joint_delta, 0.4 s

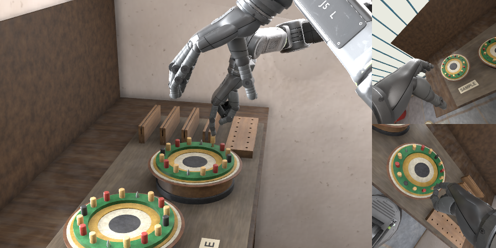R joints 63 41 -71 114 57 -91 60, 400 -137 151, -36 -6 -93, 92 11 -37, 0, tips 33 78 94, 29 111 121, 5 40 64, -10 37 59, -22 37 55. L joints 71 70 -37 121 75 -95 40, 413 319 395, 0 0 -100, -100 5 0, 96, tips 15 12 123, 21 -106 124, 4 -106 125, -13 -107 122, -28 -104 102. Torso joints 332. Base. Camera 347 998 620, 15 -91 -39, -99 -16 0

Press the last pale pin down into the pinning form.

R476500486491480518498500i500499501m500500500r500500500l500500500 L501499499498499499499500 B500500500
